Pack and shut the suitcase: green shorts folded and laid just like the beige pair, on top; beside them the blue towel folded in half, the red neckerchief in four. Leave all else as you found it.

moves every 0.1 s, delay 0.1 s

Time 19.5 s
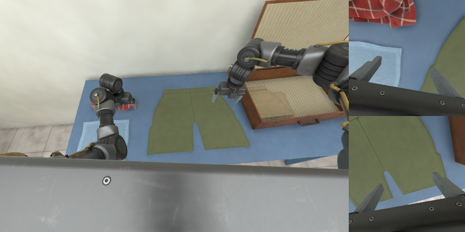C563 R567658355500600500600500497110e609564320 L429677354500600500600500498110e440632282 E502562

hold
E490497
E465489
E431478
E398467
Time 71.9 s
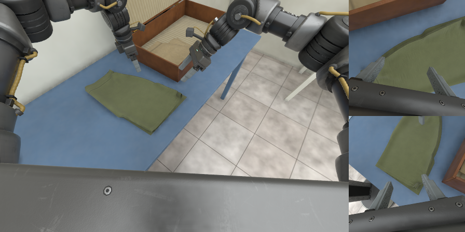C560 R507608362440579489490506599066e593549326 L452616388507600506543502410097e418534332 E503560

R497502492500508489500 L500493485499516502500
R498502492500508488500 L499493485499516502497
R499502493500508488500 L499495485499516502500
R498502493500508488505e483482503 L499495485499516502497
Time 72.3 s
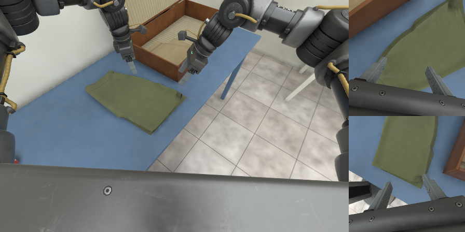C560 R506609359454589496504506600069e587545328 L452613381505600503518502402089e414528330 E503560

R498502492500508489500e484477502 L499495485499516502500
R498502492500508489503e480476502 L500495485499516502497
R498501492500508488500e476477502 L500496485500517502500
R498501492500508488500e475478501 L500498485499516502500
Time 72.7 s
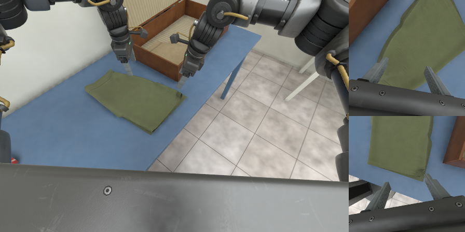C560 R505610356469595501517504598077e579536328 L452611375503600501495501400083e412525329 E503560

R499501492500507490500e477482500 L499499487499514502500
R499501493500506491503e479483499 L499498489499513501497
R500501495500505493500e481487499 L500499491500510501500
R499500497500504495500e485490499 L500499493500507501500
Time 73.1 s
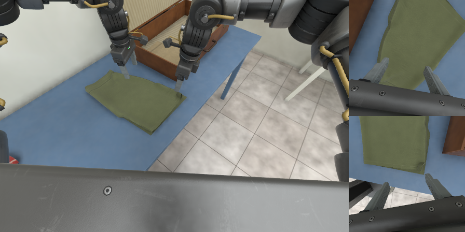C560 R505611353483599504527501596080e571529328 L452611370501600500475500403080e410523328 E503560

hold
R500500499
hold
hold
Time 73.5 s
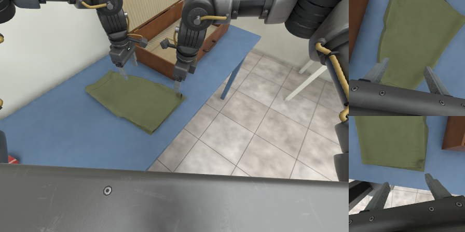C560 R505611352486599504530500596080e569528328 L452611369500600500471500404080e410522328 E503560

R500500500 B500500499
B500500493
B500500482
R501500500 L502500500 B500500467
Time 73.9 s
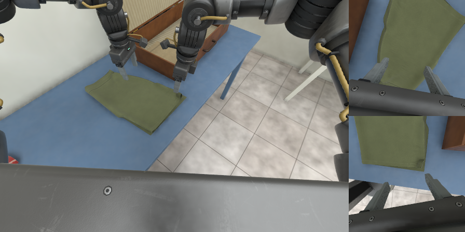C560 R505611353486599504530500596080e570528328 L452611369500600500471500404080e411522328 E503560

R503500500 B500500453
B500500442
L502500500 B500500433
L501500500 B500500427
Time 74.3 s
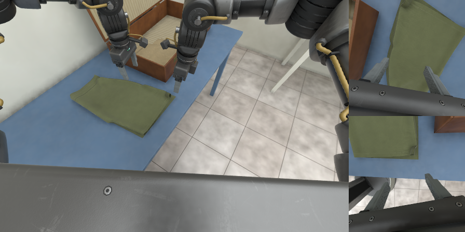C560 R505611352486599504529500596080e572528326 L452611369500600500471500404080e413522330 E503560

L501499500500501500500 B500500423
R501500499 L501499500 B500500421
B500500421
B500500426
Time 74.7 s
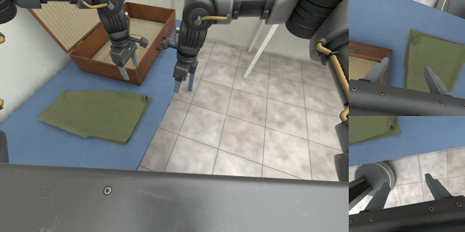C560 R505611352486599504529500596080e570528328 L452611369500600500470500405080e411522328 E503560

R500499500 B500500430
R499499500 L499500499 B500500438
B500500449
L499500499 B500500462
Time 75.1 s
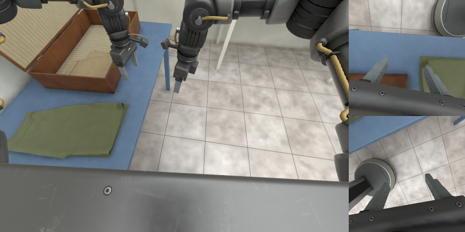C560 R505611352486599504529500596080e570528328 L452611369500600500470500405080e411522328 E503560

R498500500 B500500475
B500500489
R497500499 L497500500500499500500 B503500498
B509500501
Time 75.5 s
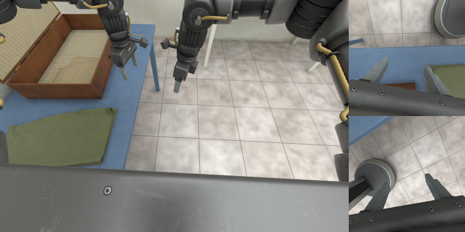C560 R505611353486599504529500596080e569528328 L452611369500600500470500405080e410522328 E503560

B517500500
B525500500
R501501503500500500500 L501501502 B533500500
B539500500
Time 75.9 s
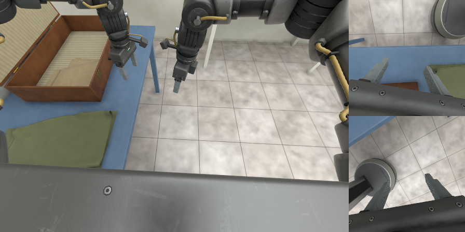C560 R504611353486599504529500596080e569528330 L452611369500600500471500404080e411522330 E503560

B545500499
B551500499
B558500499
B562500499
